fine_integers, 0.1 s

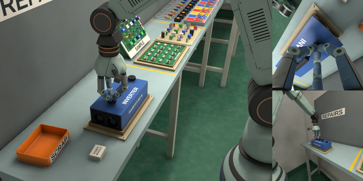R 406 46 109, -1 0 -100, 98 19 -1, 0, tips 0 -7 144, 5 3 144, -7 3 144. Base. Camera 48 700 613, 33 -77 -54, -92 -39 0
40565,4586,10874,-19921,-24212,26,0,0,-703,14400,480,337,14412,-664,265,14409,0,0,0

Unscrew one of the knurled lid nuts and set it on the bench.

40703,4407,10074,-12853,-28605,50,0,0,138,14035,-689,-433,13643,603,-369,13644,-2,10,1
